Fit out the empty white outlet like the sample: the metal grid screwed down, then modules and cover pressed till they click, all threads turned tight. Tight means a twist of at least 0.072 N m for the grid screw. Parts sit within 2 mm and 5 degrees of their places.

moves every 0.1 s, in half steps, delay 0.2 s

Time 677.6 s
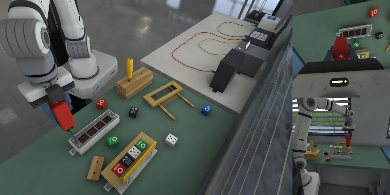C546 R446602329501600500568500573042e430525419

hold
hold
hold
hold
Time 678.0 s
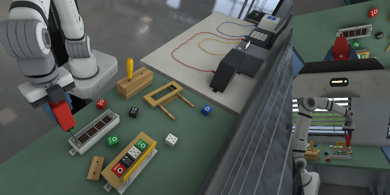C546 R446602329500600500568500573042e430525419

hold
hold
hold
hold
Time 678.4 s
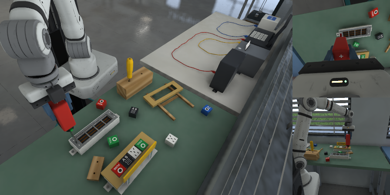C546 R446602329500600500567500574042e430525419

hold
hold
hold
hold
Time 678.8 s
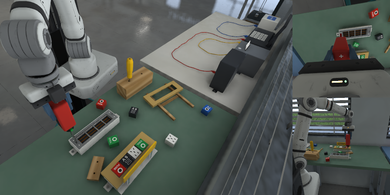C546 R447602329500600500566500575042e430525419

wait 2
R500506500500502500500
R500498500
R500492500500500500500
R500488500500498500500
R500486500
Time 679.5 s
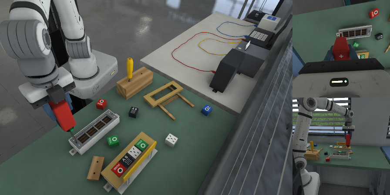C546 R446602328500600500567500575042e430525419

R499488502500498500500
R499496502
hold
hold
